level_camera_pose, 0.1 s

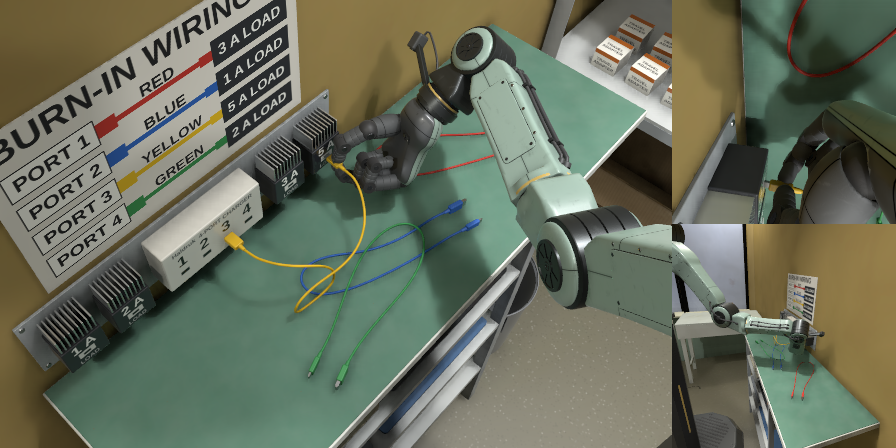R -2 844 681, -94 9 -32, 14 98 -13, 0, tips 22 44 129, 25 64 132, 8 54 75, -14 52 67. Base. Camera 928, 0 82 57, 100 0 0
R500711420406509468514598487000t500500500i500500500m500500500r500500500 B500500500

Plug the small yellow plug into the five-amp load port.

R499711420406509467514598487000t504520489i504481487
